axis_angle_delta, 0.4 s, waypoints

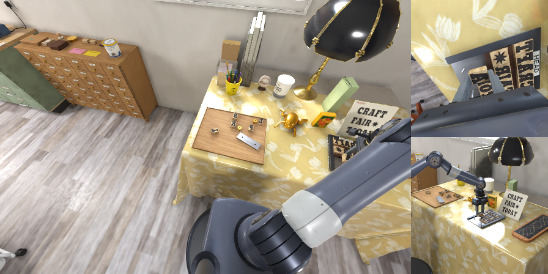R 523 -417 69, 1 0 -100, 99 -12 1, 41. Base. Camera 10 171 751, 54 15 -83, 26 -96 0

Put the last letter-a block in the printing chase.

position: 0.0 0.1 -0.2; gripper: 3.5
base: 0.0 0.0 0.0
